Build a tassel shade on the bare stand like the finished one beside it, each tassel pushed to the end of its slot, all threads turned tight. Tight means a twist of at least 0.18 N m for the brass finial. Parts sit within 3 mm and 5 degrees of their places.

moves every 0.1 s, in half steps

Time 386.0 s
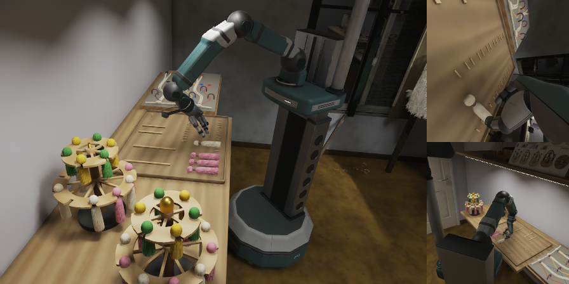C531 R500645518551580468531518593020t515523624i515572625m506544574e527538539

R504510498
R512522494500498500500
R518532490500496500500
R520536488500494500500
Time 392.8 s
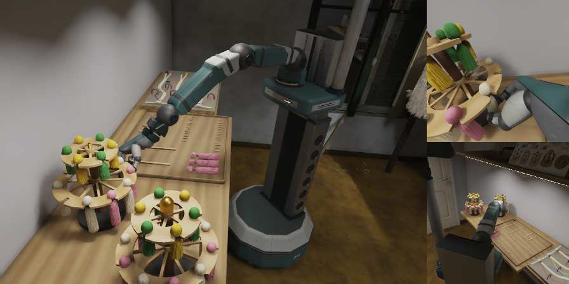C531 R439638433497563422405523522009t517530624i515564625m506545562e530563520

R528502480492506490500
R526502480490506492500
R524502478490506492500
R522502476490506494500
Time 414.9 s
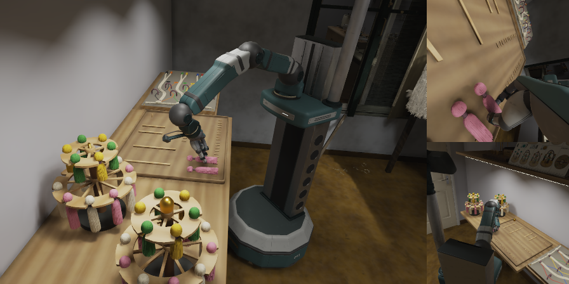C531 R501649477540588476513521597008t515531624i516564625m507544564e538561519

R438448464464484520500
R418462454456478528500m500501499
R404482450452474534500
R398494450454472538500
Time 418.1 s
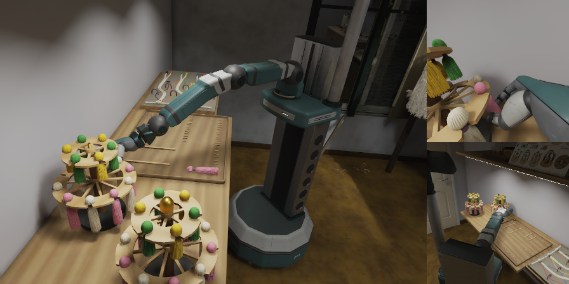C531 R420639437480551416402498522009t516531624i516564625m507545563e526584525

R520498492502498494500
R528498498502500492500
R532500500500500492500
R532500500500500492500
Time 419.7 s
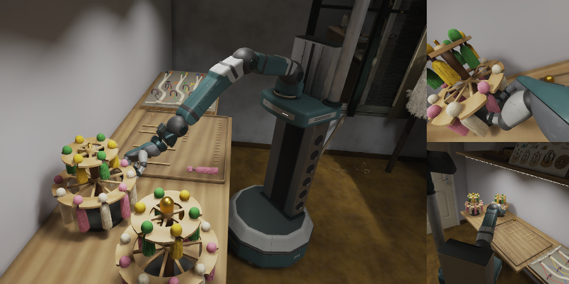C531 R444639428490545411405522522009t517531624i516564625m507545563e534567520

R520502474488502494500
R520504474488502496500
R516504478490502498500
R510502484492500498500
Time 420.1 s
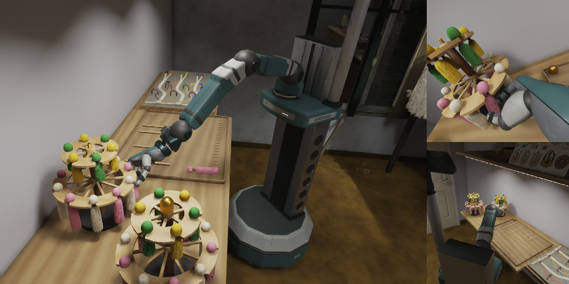C531 R447639423490539408406526521009t517531624i516564625m507545563e535568518

R504500490
hold
R502500498
hold
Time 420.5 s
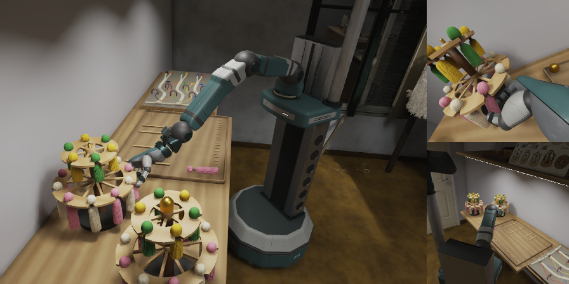C531 R447639423490538408406527521009t516531624i516564625m507545563e535569517

hold
hold
R500500498
hold
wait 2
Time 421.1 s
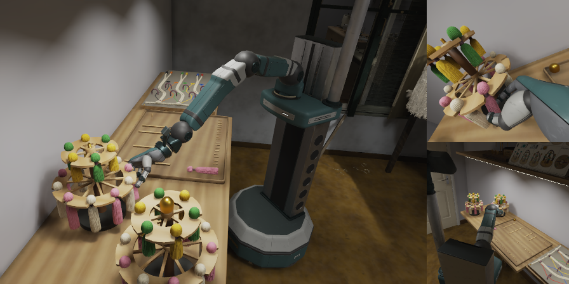C531 R447639422490538408406527521009t516531624i516564625m507545563e535569517

Rt500505499i500494499
Rt500499500i500499500
Rt500498500i500502500
Rt500496500i500504500
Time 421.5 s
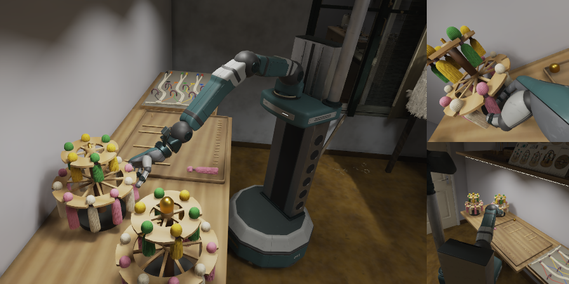C531 R447639422490538408406527521012t516528624i516565625m507545563e535569517

Rt500497500i500505500
hold
Rt500497500m500499505
hold
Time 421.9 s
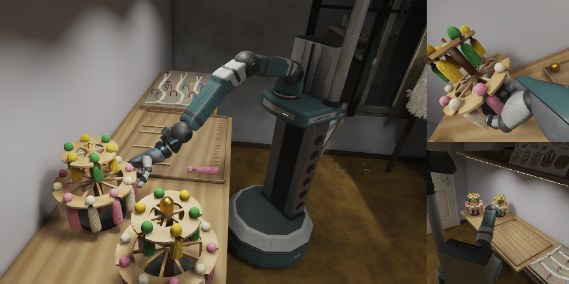C531 R447639422490538408406527521017t516525624i516570625m507544565e535569517

hold
R500500500
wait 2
R502500512498502500500
R504500526500504498500
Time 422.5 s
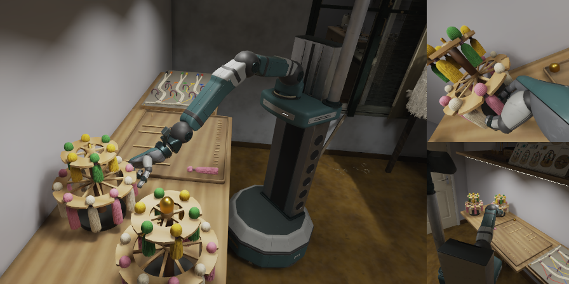C531 R448639423490537408406527521018t516524624i516570625m507544568e535568517

R512506544506506486500
R520514554512510472500t500499500m500500502
R528518546516514456500i500501500m500500504
R536520534522516446500t499499500m499500505
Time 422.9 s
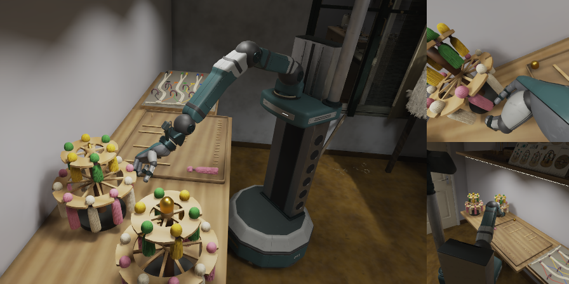C531 R451642432491545411414542529018t516523624i516570625m507544569e536560521

R544516526526516442500
R550508528528518444500i499501500m500500503
R554502534530520446500m500500502
R558498538532522446500
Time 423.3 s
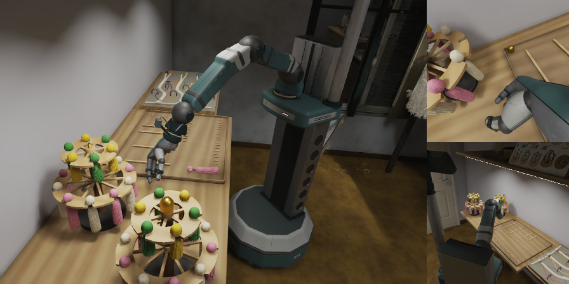C531 R462645439501562422440563549019t515523624i515571625m506544574e539555521

R562496542536524448500
R566496546538524450500
R568496550540524454500
R570496552542524456500
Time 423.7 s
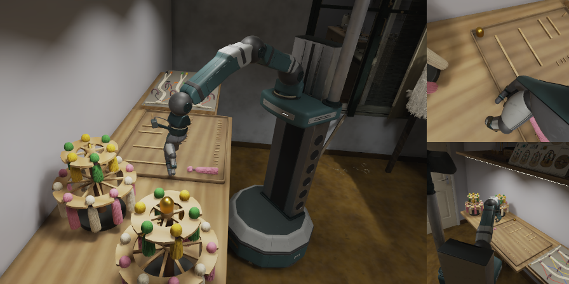C531 R475645449513578438474563573020t515523624i515572625m506544574e539556520

R570494554544524458500
R568494556548524460500
R566496556550524462500
R564496552550522464500
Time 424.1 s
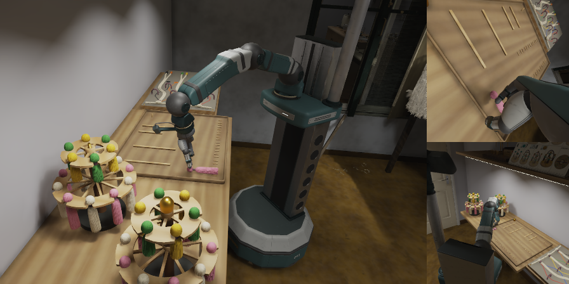C531 R490644462527588461504539592020t515523624i515572625m506544574e538563517

R552496542542518472500
R538496532532512480500
R520498518518506488500
hold
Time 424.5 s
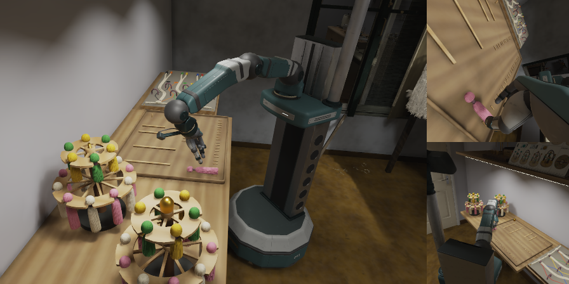C531 R498643469537590479517516597020t515523624i515572625m506544574e538570514

R502502502502500498500
R500500500
hold
hold
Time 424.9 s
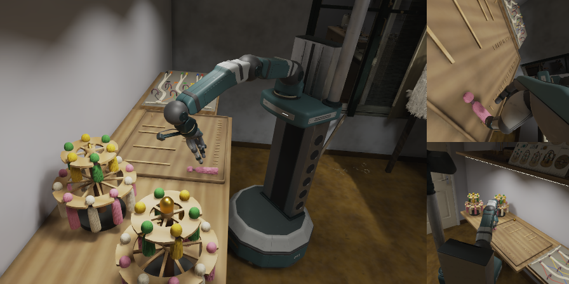C531 R498643469538590480517515597020t515523624i515572625m506544574e537571514

R504512498
R508526498500498500500
R512536494
R514540494500498500500
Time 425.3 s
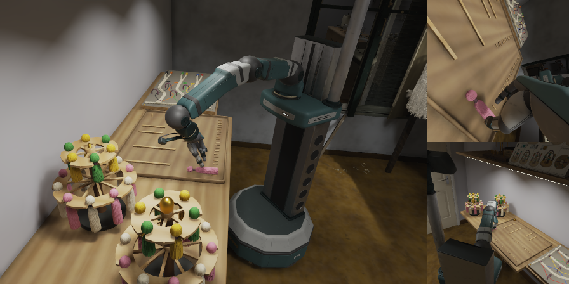C531 R500648468538590480516515598020t515523624i515572625m506544574e538573513

R514538494500498500500
R510530494500498500500
R506520496
R504514498
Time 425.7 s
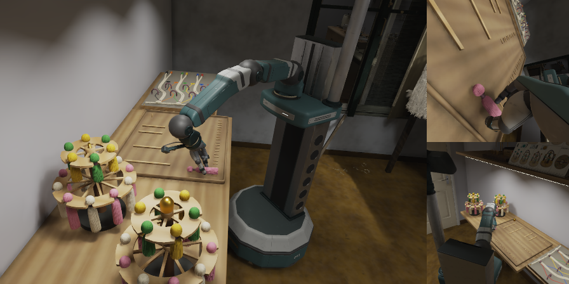C531 R502654467538590481515514598020t515523624i515572625m506544574e539575512

hold
R502502500
hold
hold
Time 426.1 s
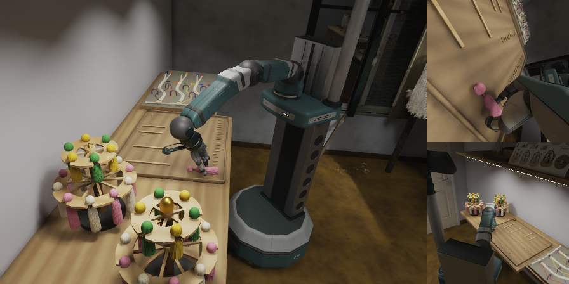C531 R502655467538590481515514598020t515523624i515571625m506544574e539575512

Rt500504500i500496500
hold
Ri500496500
Rt500503500i500495500
Ri500495500
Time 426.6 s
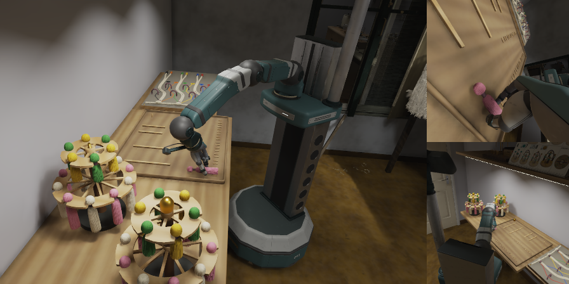C531 R502655467538590481515514598014t515527624i515568625m506544574e539575512

Rt500503500i501495500
Ri501495500
Rt500499500i500499500
Rt500503499i500494498m500500499
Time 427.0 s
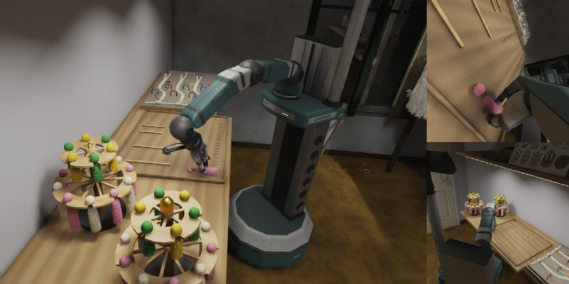C531 R502655467538590481515514598011t515528624i515565626m506544574e539575512

Rt500509498i501490497m500500497
Rt501511497i502490497
Rt501506499i501495499m500500497
Rt501504499i501497499m500500497
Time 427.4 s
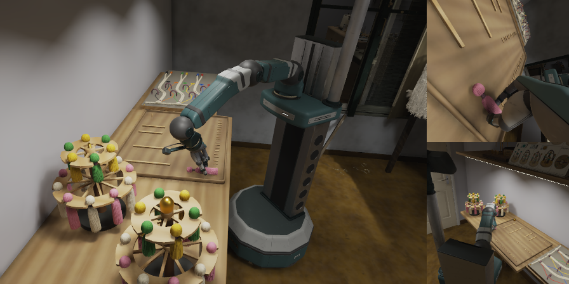C531 R502655467538590481515514598009t515529624i516563625m506544571e539575512

Rm500500497
Ri500496499m500500497
R500498500t500506499i500494499m500500497
R498488500498498500500t501509498i501491498m500500497
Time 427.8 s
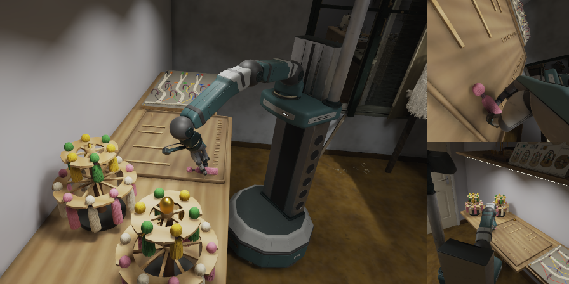C531 R502655467538590481515514598010t515529624i515564625m506544568e539575512

R496476498496498502500m500500497
R478468492482494508500t501511498i502489497m500500497
R456468482468486516500
R436478476456480522500t501512497i501488496m500501498
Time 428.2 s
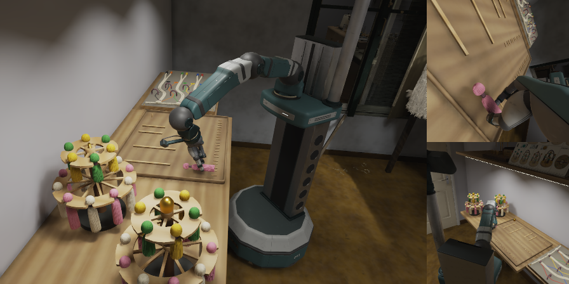C531 R498650465535589472509527596009t516530624i516563625m506544564e539567514

R424488472452476528500t502514496i502485495
R418488472452474534500t502516495i503483494
R416480472454472538500t502519494i503481494
R414470474456472542500t502521493i504479492
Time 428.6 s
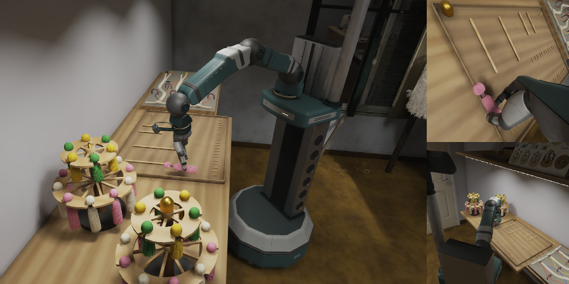C531 R481646458523582448483556581009t516530624i516563625m506545563e538557520

R412464476460472544500t502523492i504476491
R410460480464472548500
R408458484468472552500i501476490
R406462488470474554500t504523492
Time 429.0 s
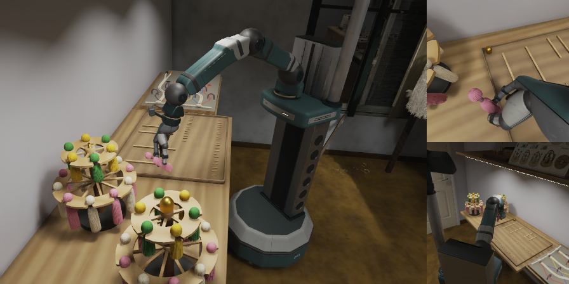C531 R462638453510572432448562558007t513531624i522562626m506545563e538550526

R406466488474476556500t506523492
R404474492478478558500
R402484494482480560500t508523491
R400504496484482562500
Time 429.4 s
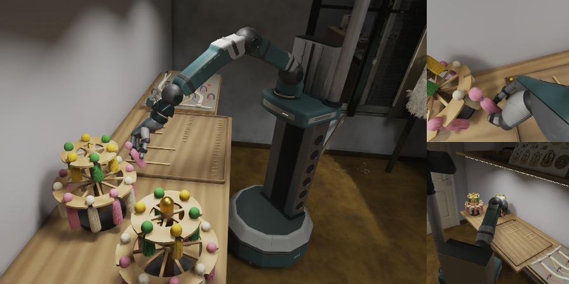C531 R442632451495562422418543539008t514531624i520562626m506545563e534551529

R398522498488486564500
R398534500490488564500
R408534498494490562500
R438526484496492546500
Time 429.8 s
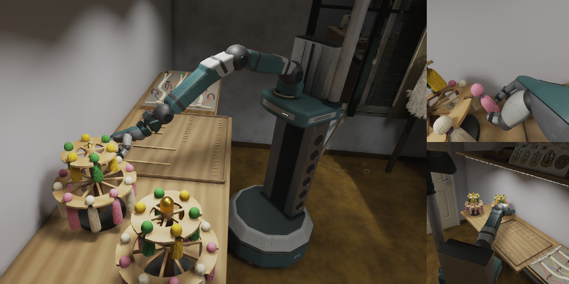C531 R422637449478552417404505528008t517531624i520562626m506545563e526569529

R470514472496494526500
R490506476498496512500t505523492
Rt506520493i499479491
Rt505513496i497486495m500500499
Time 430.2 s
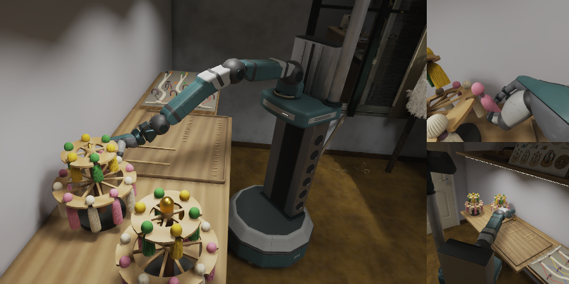C531 R418638445475548416403493525008t518530624i519562626m506545563e525579527

R500500502t502510497i498490496
Rt498510497i500491497
hold
R500502502506496510500t497509498
